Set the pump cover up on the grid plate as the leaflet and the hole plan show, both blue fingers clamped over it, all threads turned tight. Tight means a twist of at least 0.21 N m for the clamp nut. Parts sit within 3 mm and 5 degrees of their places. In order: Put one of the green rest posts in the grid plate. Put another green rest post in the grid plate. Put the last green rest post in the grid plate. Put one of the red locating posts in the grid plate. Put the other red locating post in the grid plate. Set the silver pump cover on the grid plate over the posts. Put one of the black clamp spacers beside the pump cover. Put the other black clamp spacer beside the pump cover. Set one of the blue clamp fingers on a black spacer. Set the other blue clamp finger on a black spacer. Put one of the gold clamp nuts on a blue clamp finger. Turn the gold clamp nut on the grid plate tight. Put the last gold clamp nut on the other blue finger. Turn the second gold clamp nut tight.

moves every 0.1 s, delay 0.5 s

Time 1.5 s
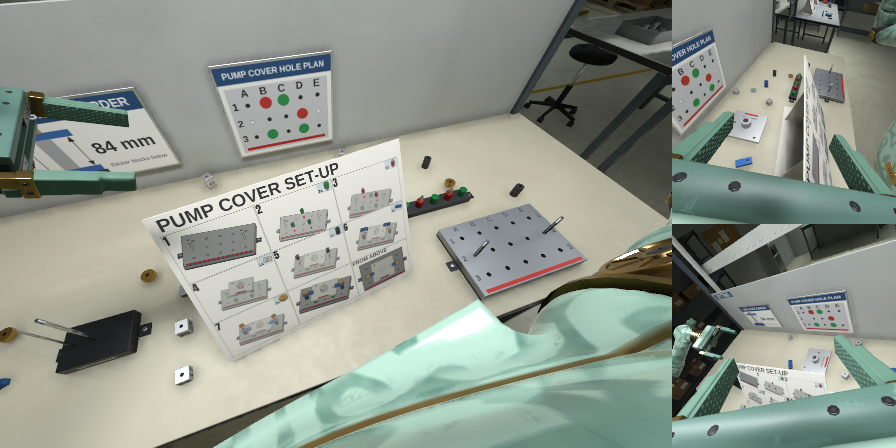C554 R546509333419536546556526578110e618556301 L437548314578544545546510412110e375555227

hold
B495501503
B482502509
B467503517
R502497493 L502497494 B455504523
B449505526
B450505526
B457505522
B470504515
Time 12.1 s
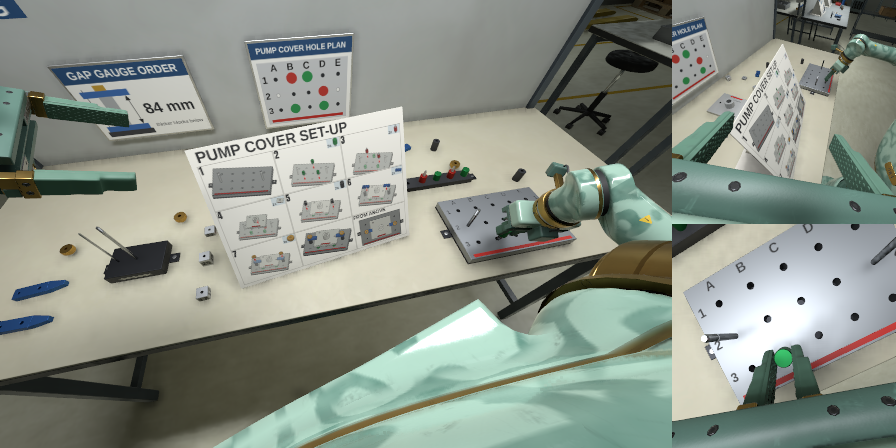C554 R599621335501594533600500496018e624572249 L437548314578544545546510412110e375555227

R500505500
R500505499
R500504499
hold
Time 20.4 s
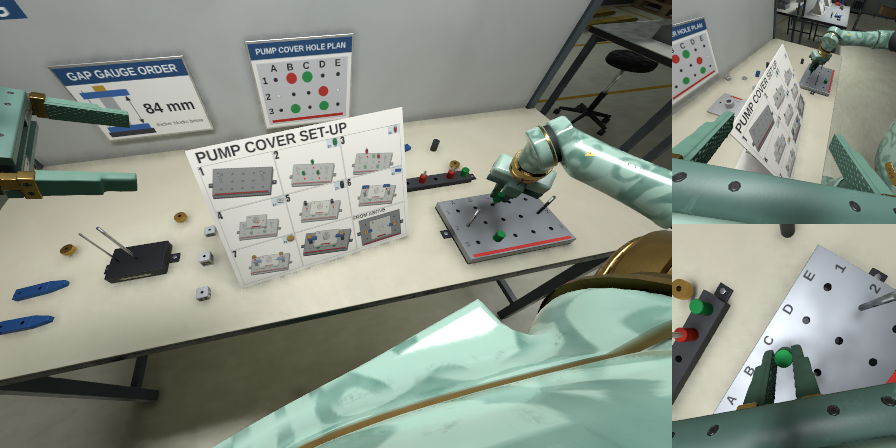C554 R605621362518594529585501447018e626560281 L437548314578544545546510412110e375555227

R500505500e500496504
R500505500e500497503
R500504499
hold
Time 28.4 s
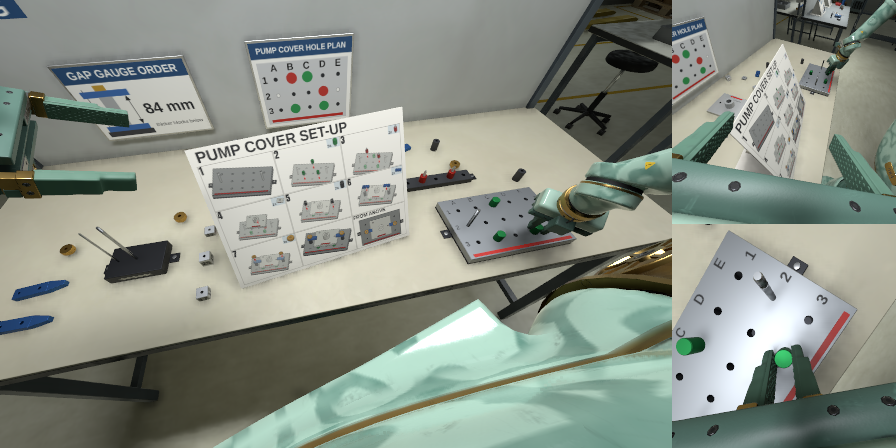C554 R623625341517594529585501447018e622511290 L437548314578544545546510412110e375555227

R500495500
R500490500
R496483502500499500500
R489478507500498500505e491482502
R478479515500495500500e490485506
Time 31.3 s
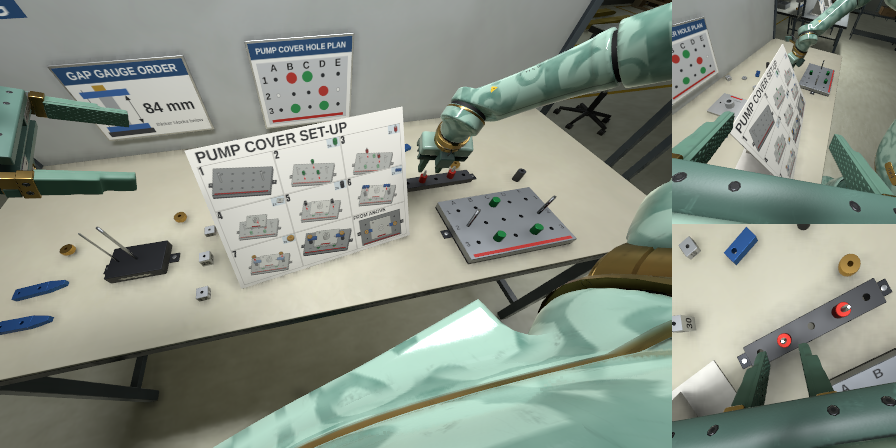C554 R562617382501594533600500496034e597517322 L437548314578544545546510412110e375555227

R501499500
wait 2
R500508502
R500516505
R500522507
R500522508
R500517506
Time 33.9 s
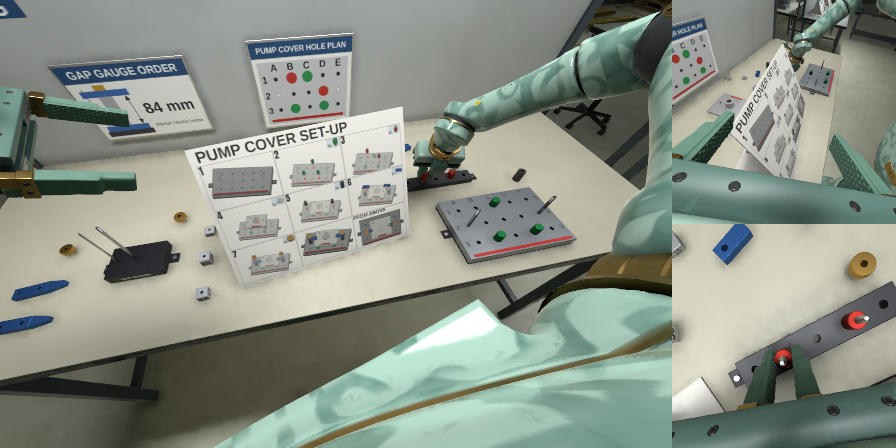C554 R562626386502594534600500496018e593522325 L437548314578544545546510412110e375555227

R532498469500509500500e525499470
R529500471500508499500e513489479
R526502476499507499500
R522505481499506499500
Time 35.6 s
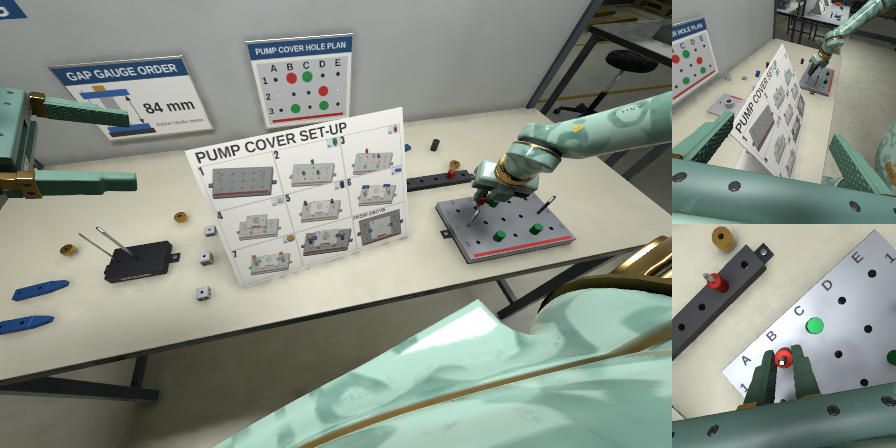C554 R593620359510594532596499471018e618517301 L437548314578544545546510412110e375555227

R500505500
R500506500
R500506500
R500505499
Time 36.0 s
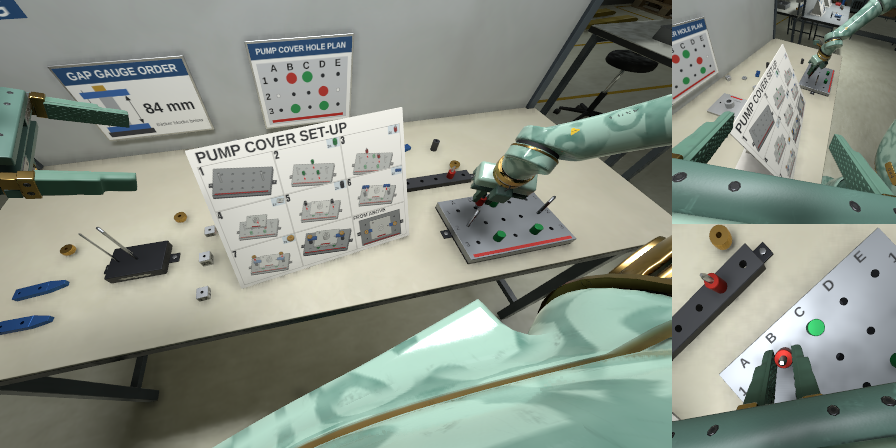C554 R593622360510594532596499471018e618519301 L437548314578544545546510412110e375555227

R500505499
R500504500
hold
hold
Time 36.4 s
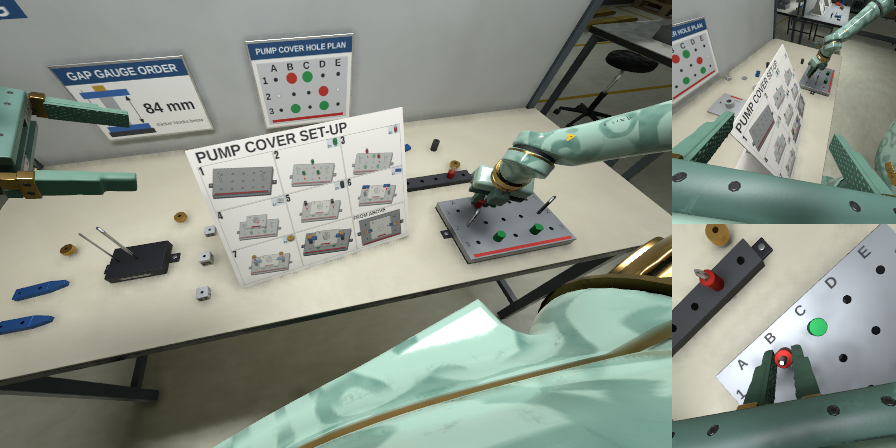C554 R593624360510594532596499471018e619522301 L437548314578544545546510412110e375555227

R500500500
hold
hold
hold
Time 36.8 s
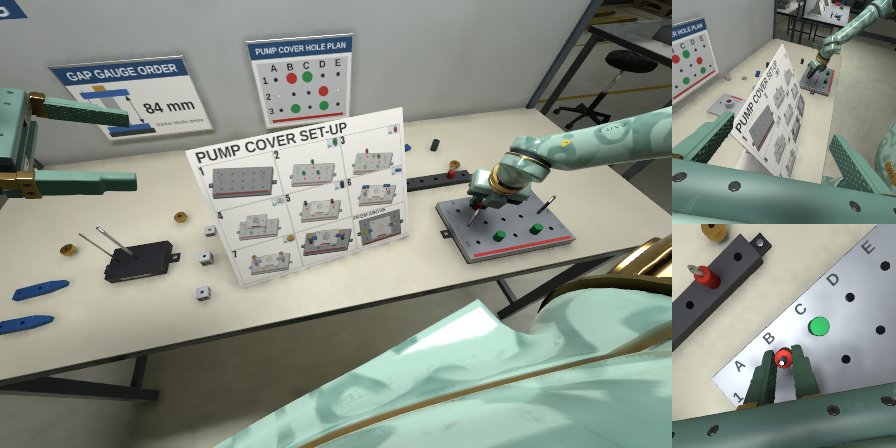C554 R593626360511594532596499471018e619524301 L437548314578544545546510412110e375555227

hold
R500500500500500500511
hold
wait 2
R500497500
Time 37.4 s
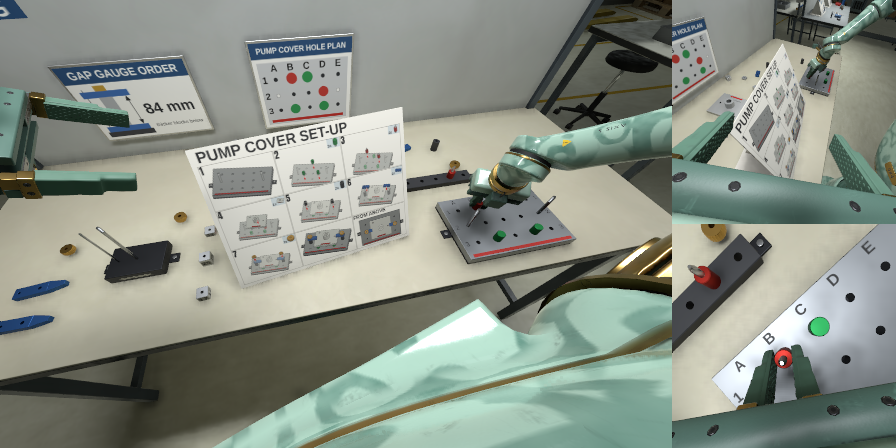C554 R593626360510594532596499471018e619524301 L437548314578544545546510412110e375555227

R500493499
R500485500
R500476501
R498469506500500500506
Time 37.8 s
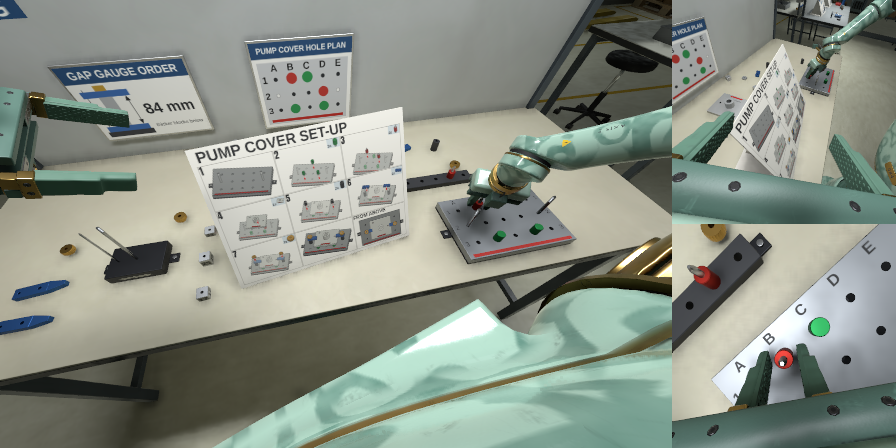C554 R593626360511594532596499471029e619524301 L437548314578544545546510412110e375555227

R493465516
R489470527e492491507
R486482535e491506516
R485494540e487513523
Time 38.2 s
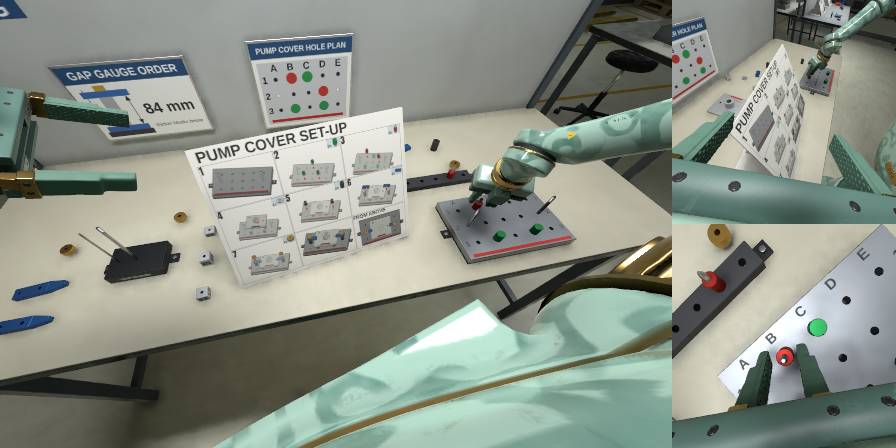C554 R593622360511594532596499471029e619521301 L437548314578544545546510412110e375555227

R487504540e481514528
R489513534501501500500e478510527
R492519525
R497519515501500501500
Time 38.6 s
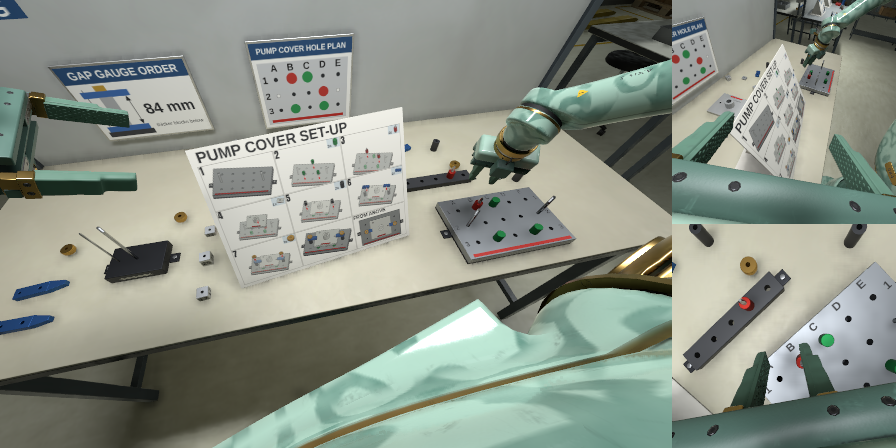C554 R589609369511594532596499471035e616513302 L437548314578544545546510412110e375555227

R500515507
R501510503
hold
hold
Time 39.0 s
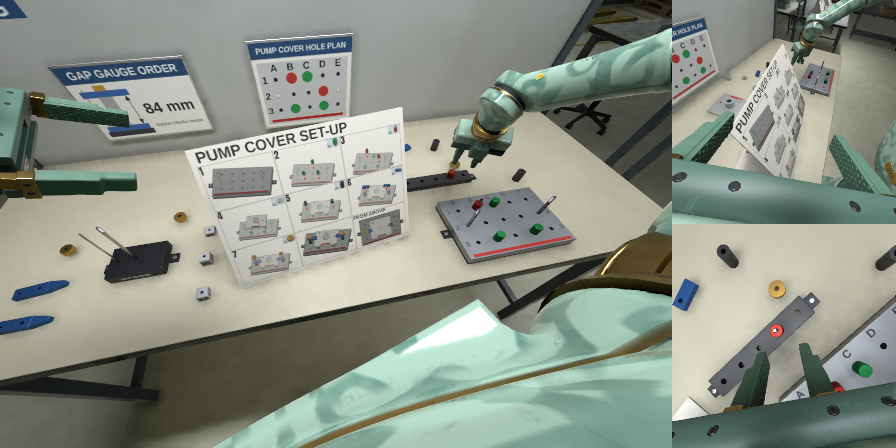C554 R584611383511594531596499470035e607518313 L437548314578544545546510412110e375555227

hold
hold
R501507503
R502514506
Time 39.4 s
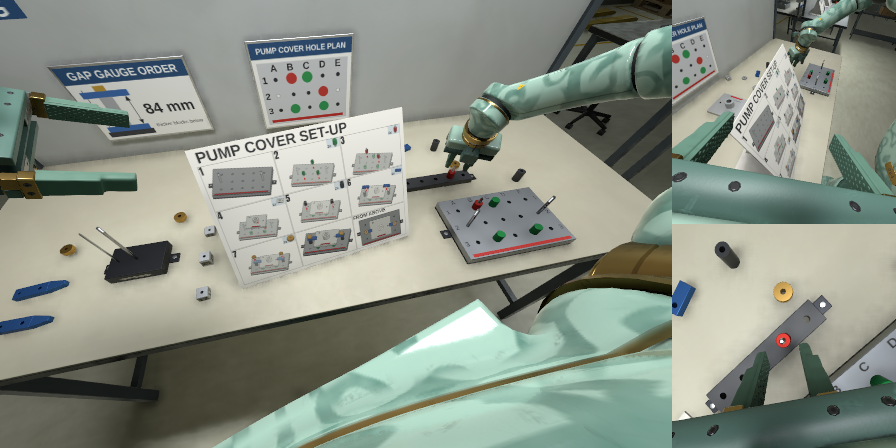C554 R582619387510594532595500470035e603521318 L437548314578544545546510412110e375555227

R503518507
R503519507
R502515505
R501509503
hold
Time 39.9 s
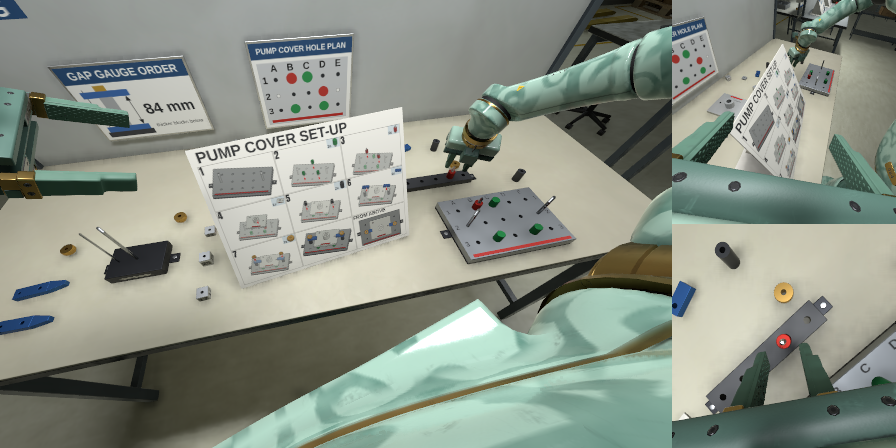C554 R582620388510594532596500470035e602522319 L437548314578544545546510412110e375555227

hold
R500499500
R500500500501500500465
hold
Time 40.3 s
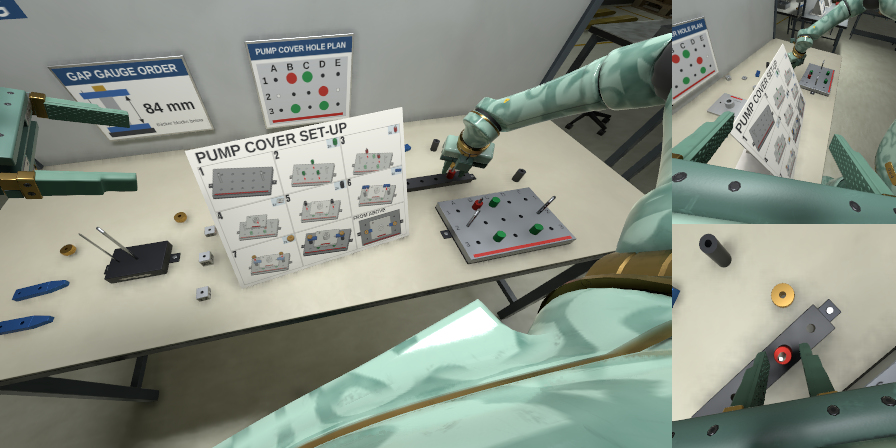C554 R583628390510594532596500470035e598527323 L437548314578544545546510412110e375555227

hold
hold
hold
hold
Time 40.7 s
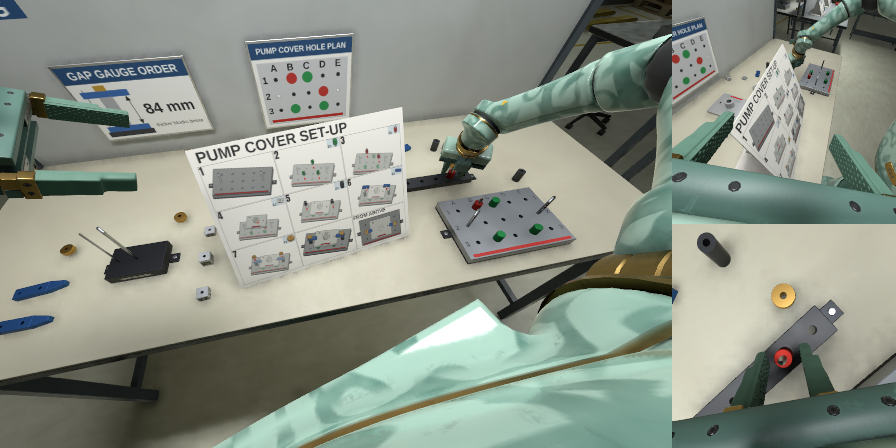C554 R583629391510594532596500470035e598527323 L437548314578544545546510412110e375555227

R500490499
R501480499
R504473495499501500500
R509471489499503500500
R520474478500505500500
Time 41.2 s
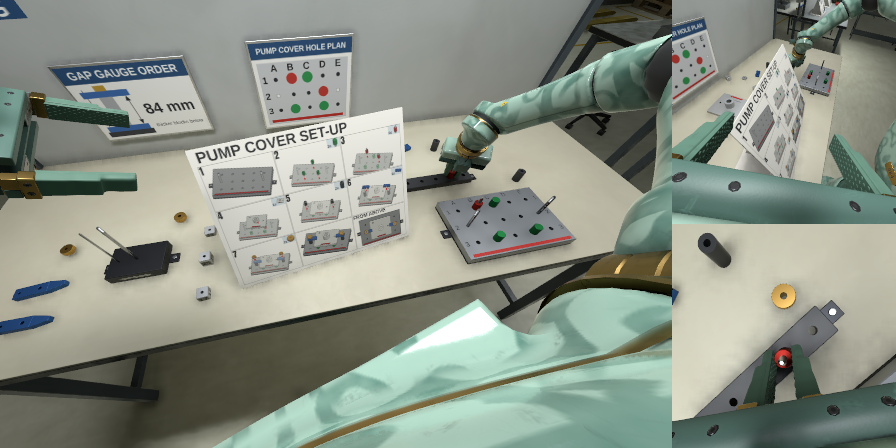C554 R583629391510594533596500471018e598527323 L437548314578544545546510412110e375555227

R529481469500506500500e539501462
R531490465499506500500e535505463
R529498465499506500500e522493470
R530501464499506499500
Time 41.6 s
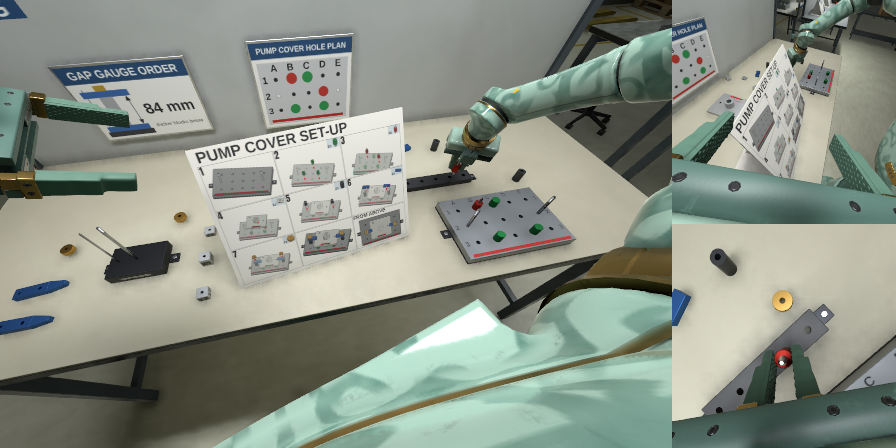C554 R585620390510594532595500469018e601523320 L437548314578544545546510412110e375555227

R534501461499507499500
R537502460499507500500
R537506461500507500500
R530511468500506500500
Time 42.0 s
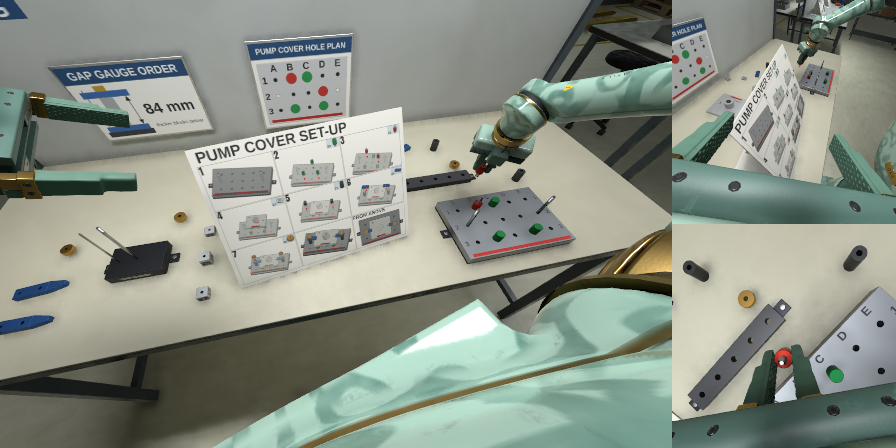C554 R596613378512594532592501462018e615522307 L437548314578544545546510412110e375555227

R522515477499505500500
R514515486499504499500
R507513493
R502509497
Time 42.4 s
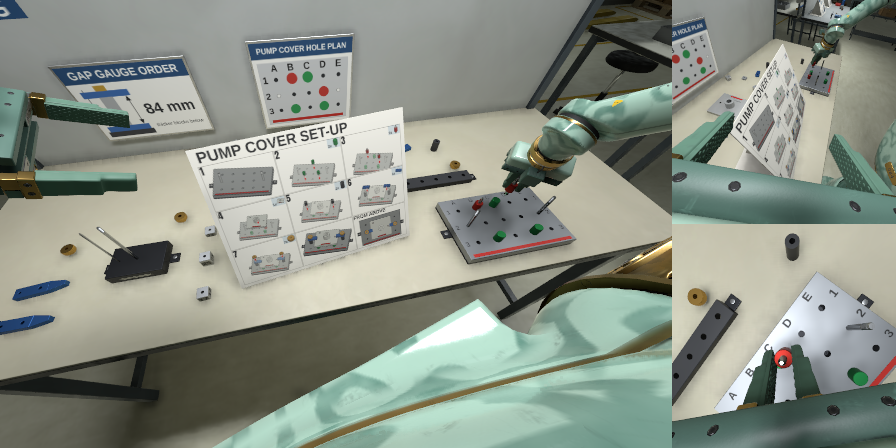C554 R611613362515594531588501453018e618512297 L437548314578544545546510412110e375555227

hold
hold
hold
hold
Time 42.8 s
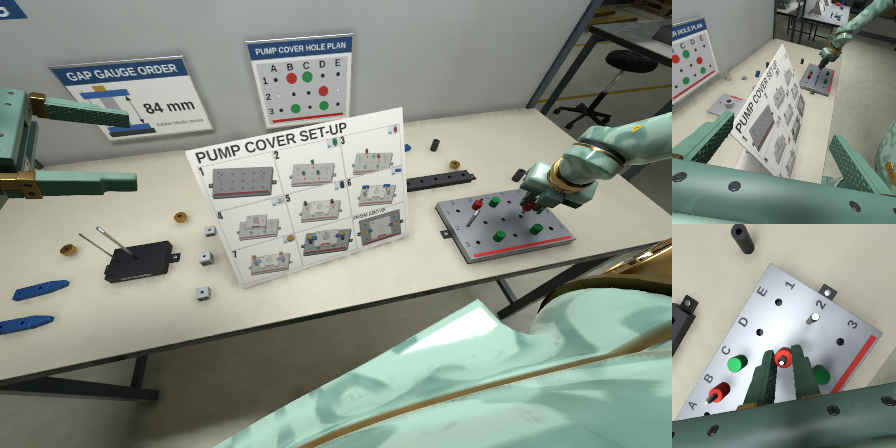C554 R620620353518594529585500447018e620510294 L437548314578544545546510412110e375555227

hold
R500501500501500500500
R500502500
R500503500
R500504500
R500505500
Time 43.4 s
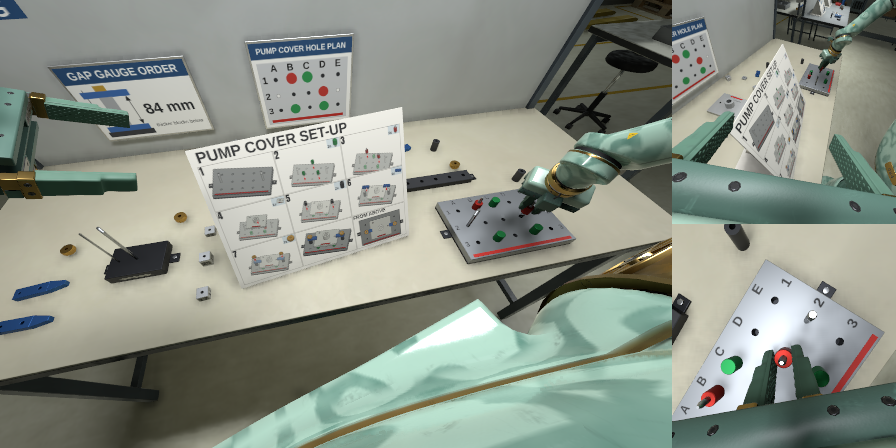C554 R620621353518594529585500447018e620512294 L437548314578544545546510412110e375555227

R500505500
R500505499
R500505499
R500505500
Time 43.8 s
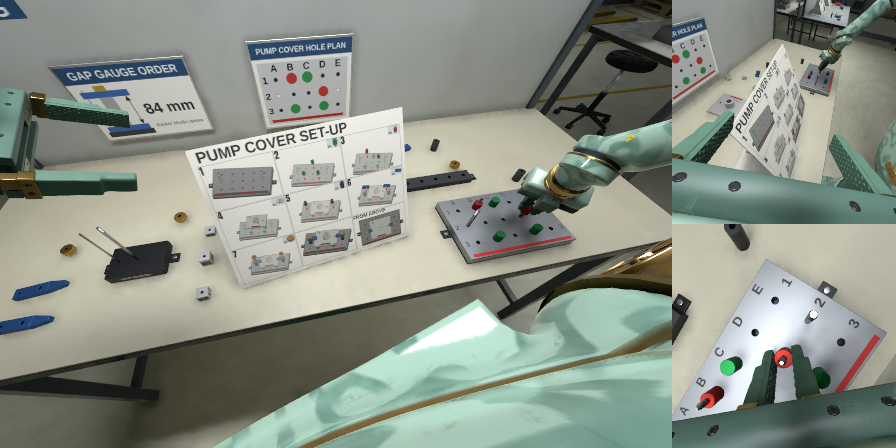C554 R620622353518594530585500447018e620513294 L437548314578544545546510412110e375555227

R500505500
hold
hold
R500500500
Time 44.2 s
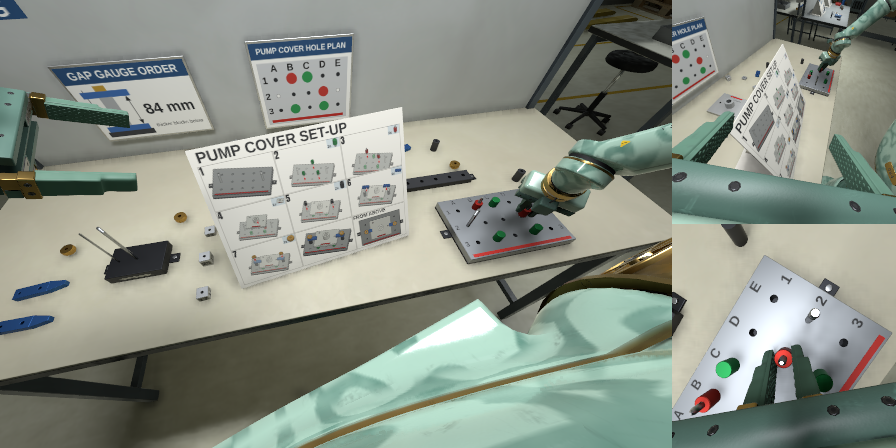C554 R620624353518594530585500447018e621515295 L437548314578544545546510412110e375555227

hold
hold
hold
hold
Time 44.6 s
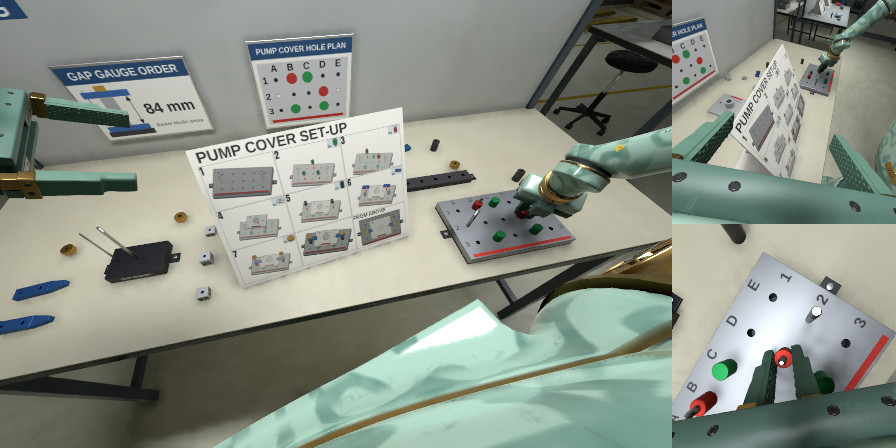C554 R620626353518594530585500447018e621517295 L437548314578544545546510412110e375555227

R500500500500500500511
hold
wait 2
R500497499
R500492499
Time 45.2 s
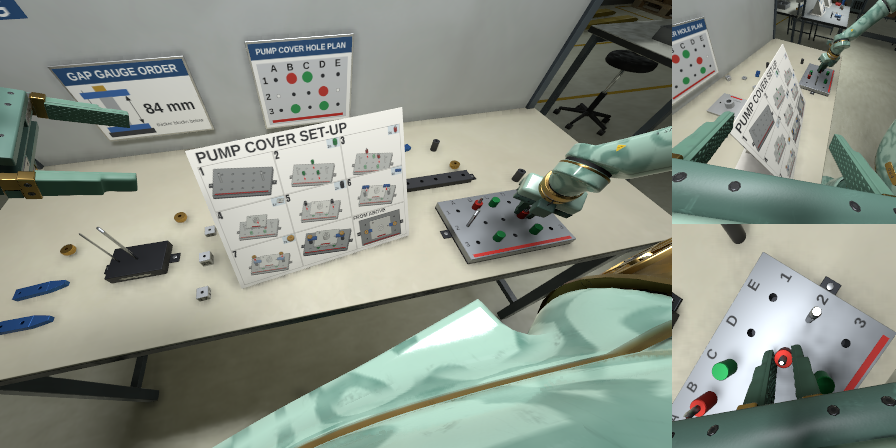C554 R620626353518594530585500447018e621516295 L437548314578544545546510412110e375555227

R500486499
R500480499
R501476499
R501474499
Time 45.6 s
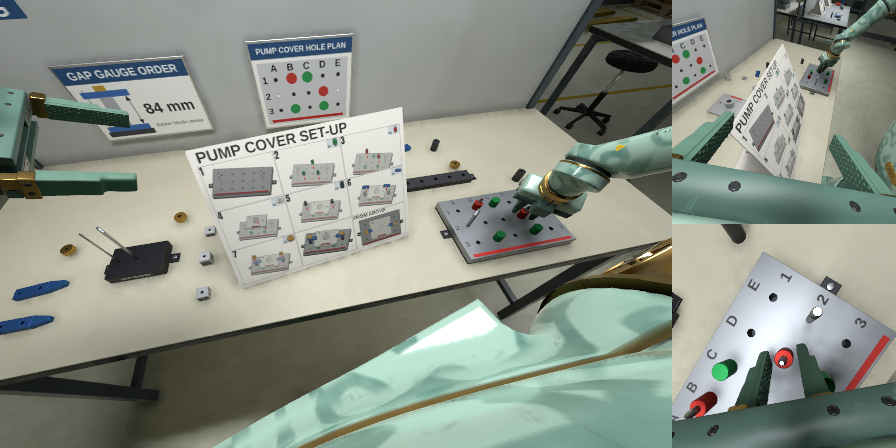C554 R620626353518594529585500447029e621517295 L437548314578544545546510412110e375555227

R500475500
R500479500
R501487500
R500495499
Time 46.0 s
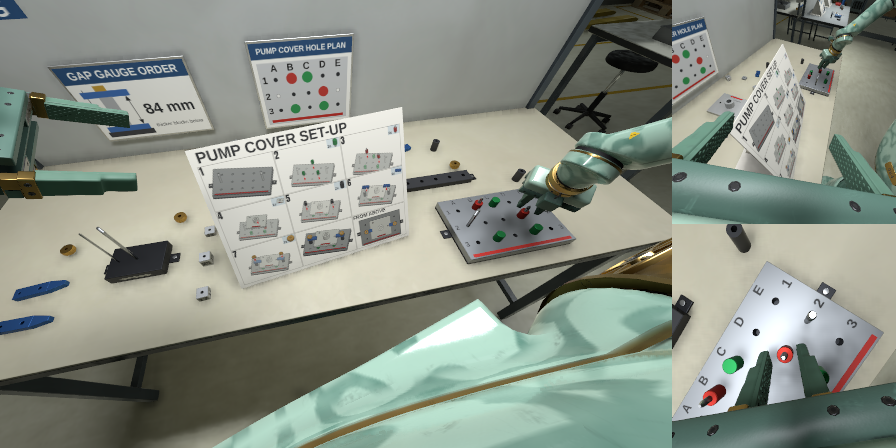C554 R620619353518594530585500447029e620511294 L437548314578544545546510412110e375555227

hold
R500500500
hold
B500499502
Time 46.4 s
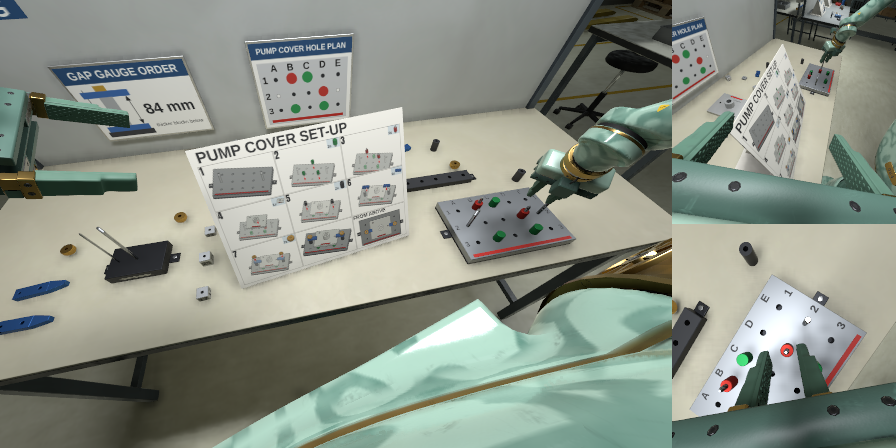C554 R620610353518594530585500447029e618503291 L437548314578544545546510412110e375555227

B498495506
B496490513
B495485520
B494480526
B492475532
B491471539
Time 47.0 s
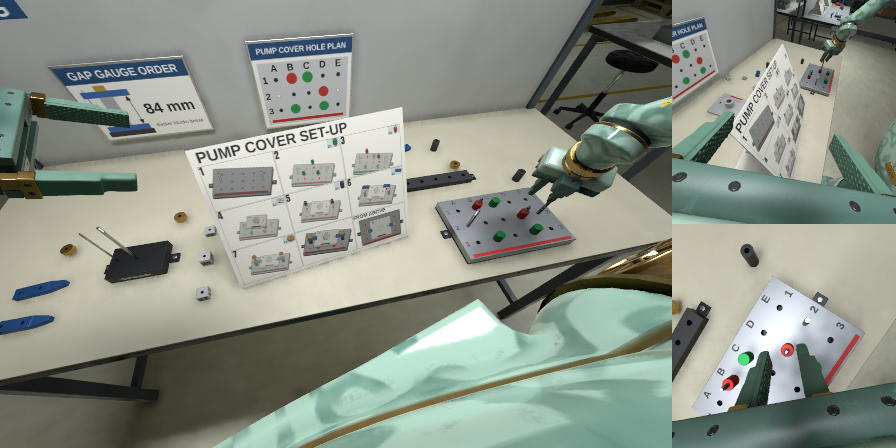C554 R620609353518594530585500447029e618502291 L437548314578544545546510412110e375555227

B490467544
B488463548
B488460552
B487458556
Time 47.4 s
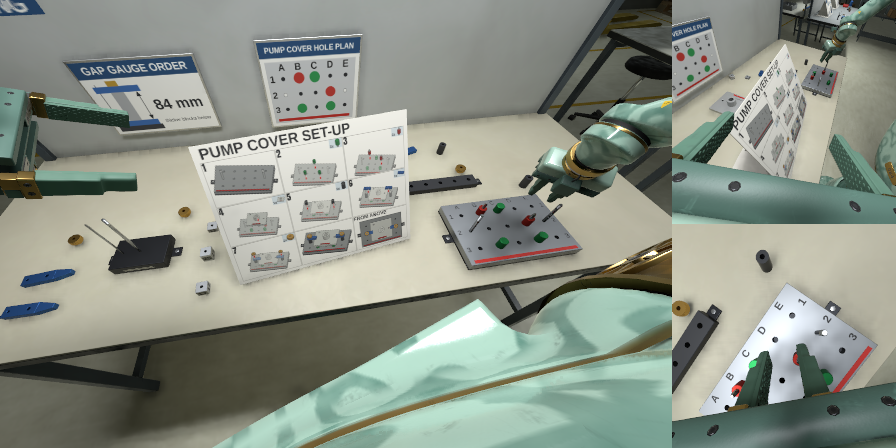C554 R620609353518594530585500447029e618502291 L437548314578544545546510412110e375555227

B487456558
B487455559
R500499500 B486453561
B486454560
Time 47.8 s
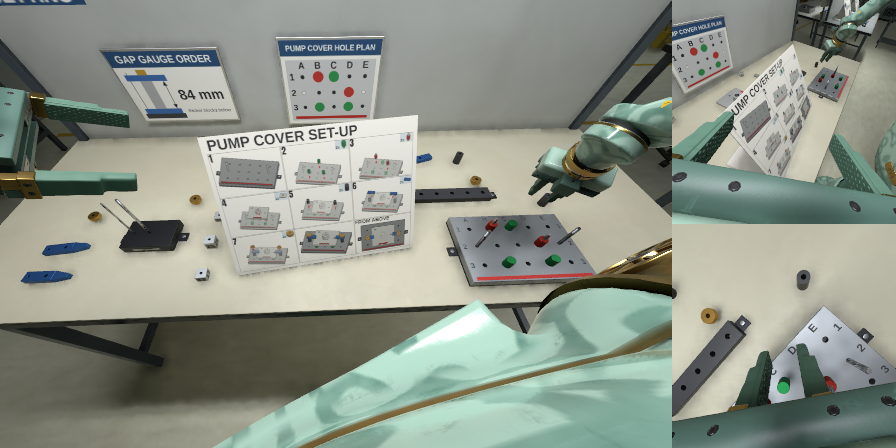C554 R620609353518594530585500447029e618502291 L437548314578544545546510412110e375555227

B487455559
B487456557
B487458555
B488460553
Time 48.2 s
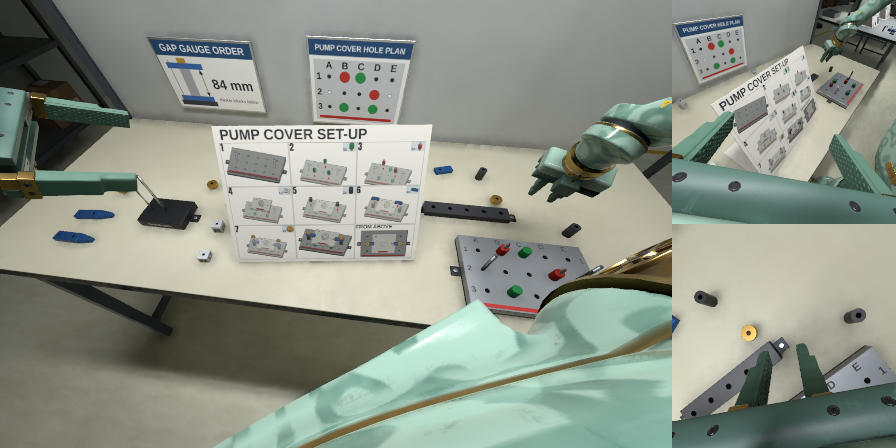C554 R620609353518594530585500447029e619502294 L437548314578544545546510412110e378555225

B489464548
B490467543
B491471537
B492476532
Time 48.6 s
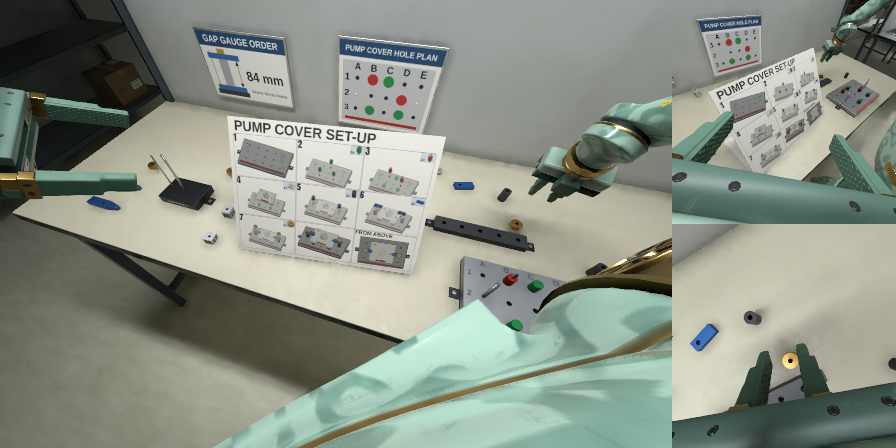C554 R620609353518594530585500447029e618502291 L437548314578544545546510412110e375555227

B494481526
B495486519
B496490512
B498496506
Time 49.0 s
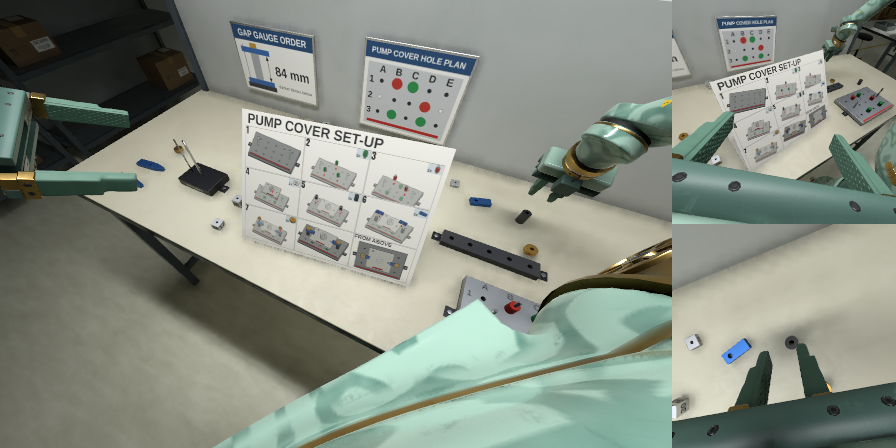C554 R620609353518594530585500447029e618502293 L437548314578544545546510412110e376555226

hold
hold
hold
hold
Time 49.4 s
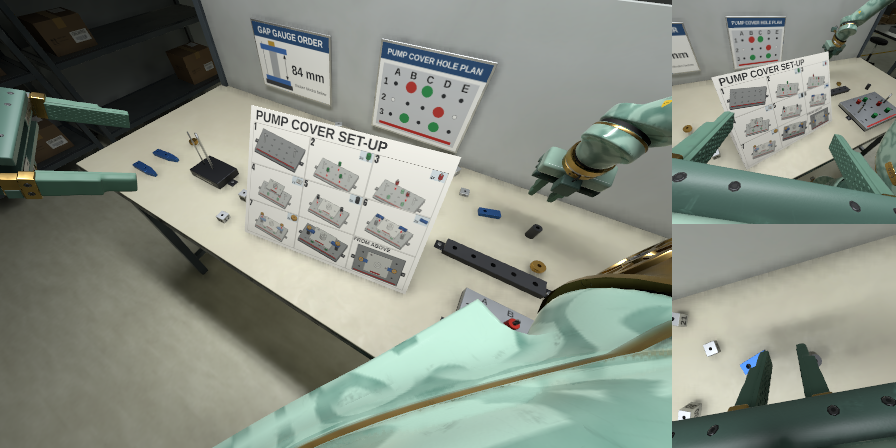C554 R620609353518594529585500447029e617502291 L437548314578544545546510412110e375555227

R492500504500495500535
R481500509500489500500
R469501515500483500500
R462501519501478500500
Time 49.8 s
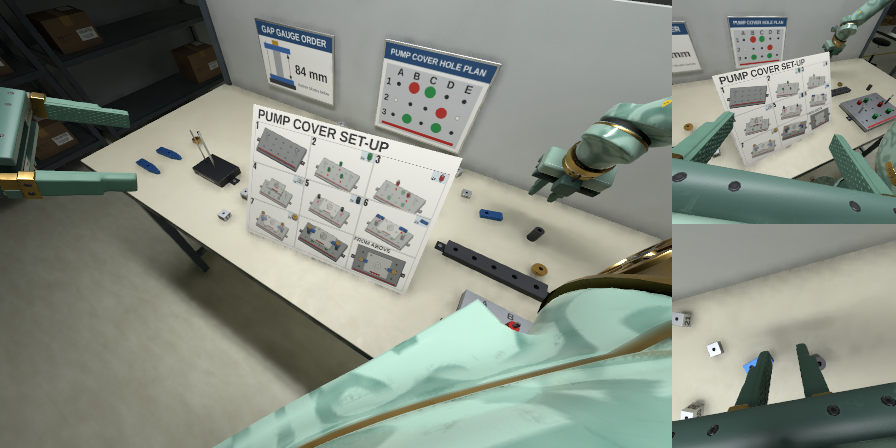C554 R620609353518594530585500447029e618502291 L437548314578544545546510412110e375555227

R457501522501474500500
R455501523501473500500
R453501523501473500500e498518516
R452501523501473500500e498522517
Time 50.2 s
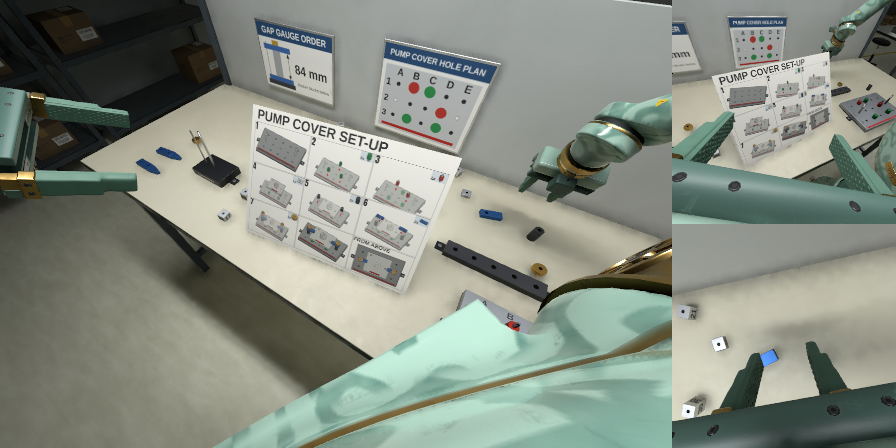C554 R616609355516594531589500454064e617503292 L437548314578544545546510412110e375555227

R452501522501472500500e498525517
R453501522501472501500e496527518
R455501522501473501500e488519523
R455501522500473500500
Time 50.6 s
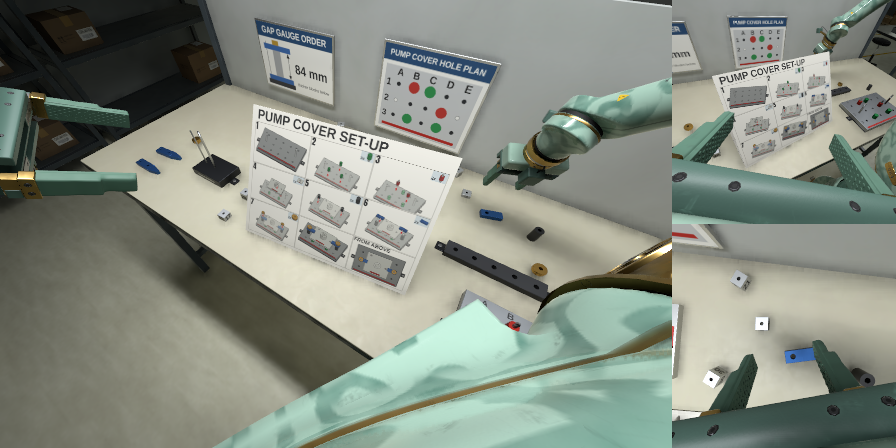C554 R598610364504594535599500488064e617508297 L437548314578544545546510412110e375555227

R453500523501472500500
R453501522501472501500
R455503521501473501500
R458505519501475501500
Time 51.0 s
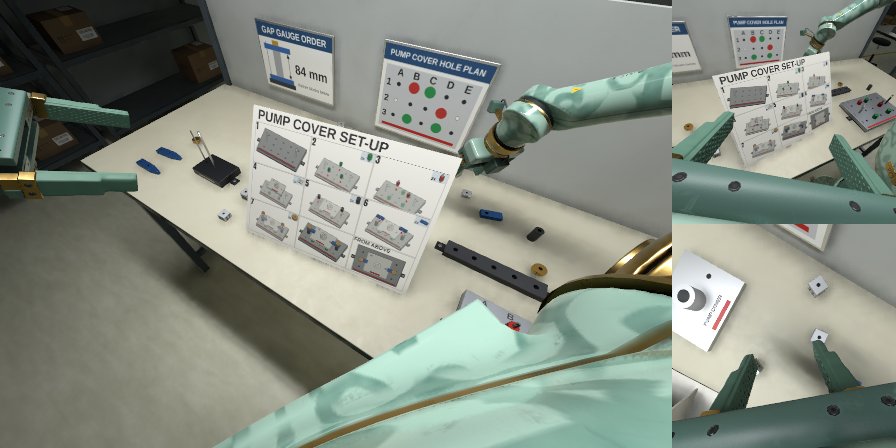C554 R577611373490594534596500529064e616518304 L437548314578544545546510412110e375555227

R465508516501479501500
R473510512501483501500e475510518
R482510508501489501500
R490509505501494501500
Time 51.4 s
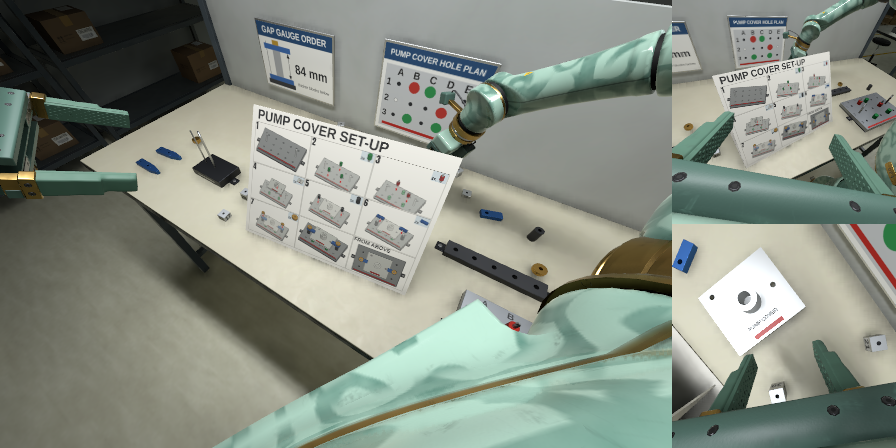C554 R558612382478594527576500565064e604520317 L437548314578544545546510412110e375555227

R496505502
R499501500500500500500
hold
hold
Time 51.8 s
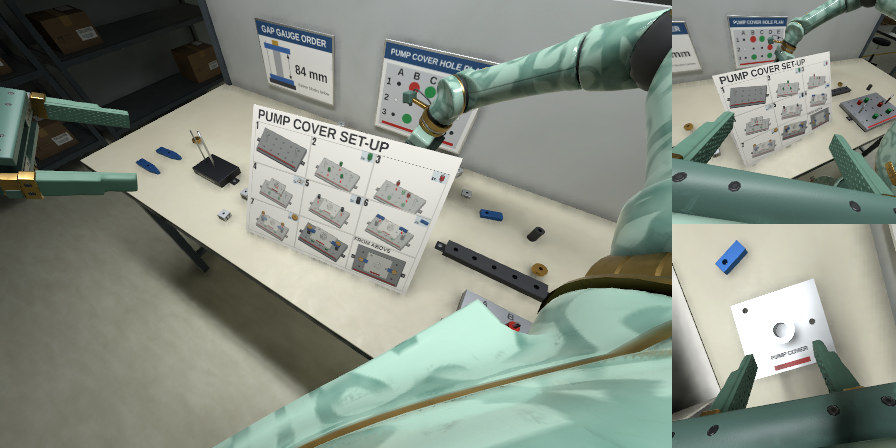C554 R542616389470594518552500585064e591525327 L437548314578544545546510412110e375555227

R499508501e488496505
R497517502e475494510
R495521503e463494514
R496518503e460493512
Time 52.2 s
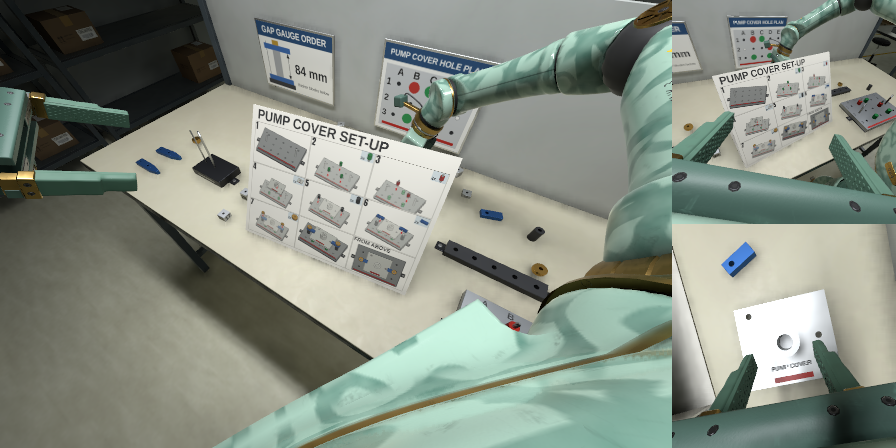C554 R539619390468593517547500588064e588527328 L437548314578544545546510412110e375555227

R498508504e473494506
Re490498502
hold
hold
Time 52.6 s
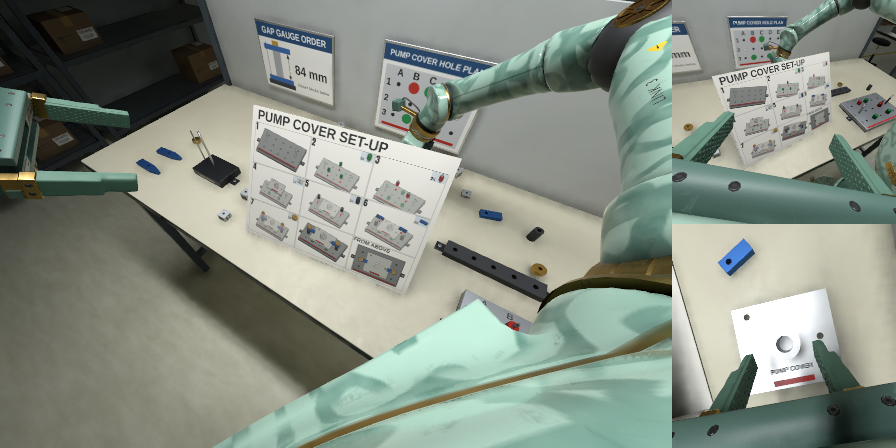C554 R538623390468593517547501588064e583526331 L437548314578544545546510412110e375555227

hold
hold
hold
R499500499
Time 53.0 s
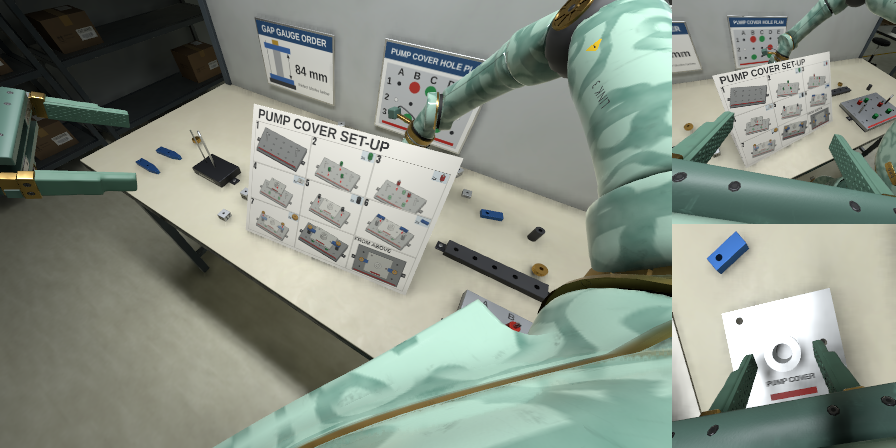C554 R538628391468593517547500588064e572524334 L437548314578544545546510412110e375555227

hold
hold
hold
hold
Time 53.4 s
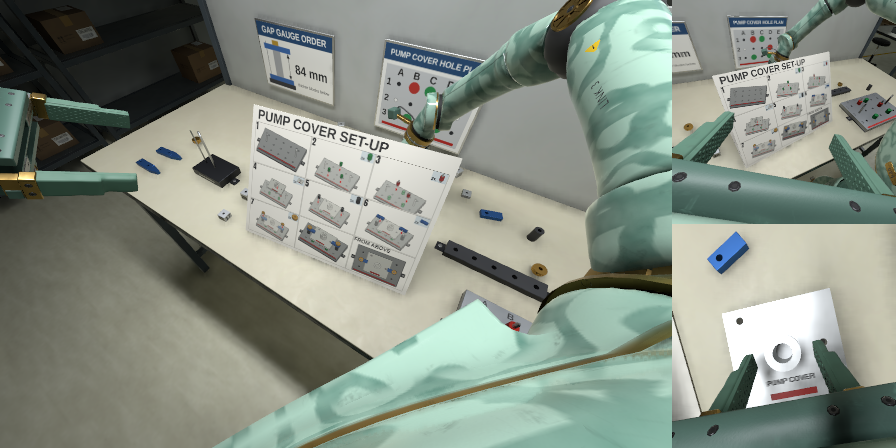C554 R537628391468593517548500588064e572524334 L437548314578544545546510412110e375555227

R501498499
R500492499
R500484499
R501475495
R501468491
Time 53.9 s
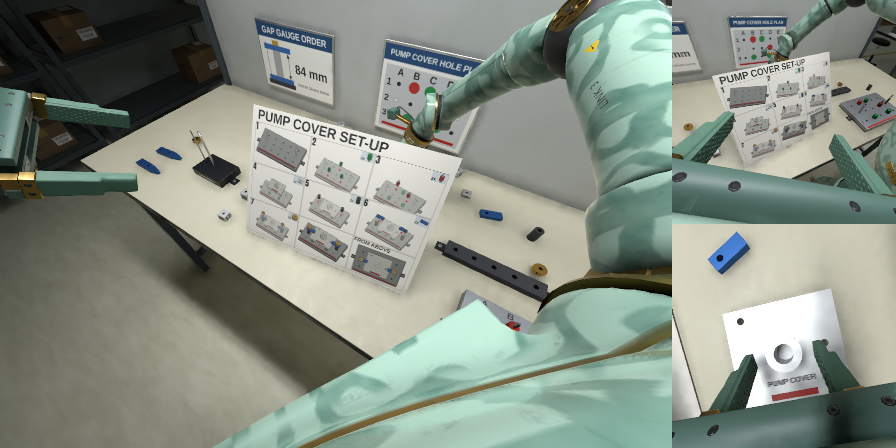C554 R537628391468593517548500588064e571524334 L437548314578544545546510412110e375555227

R502460485
R502454480500500500500e514460481
R502455479e519465478
R502460480e519472479
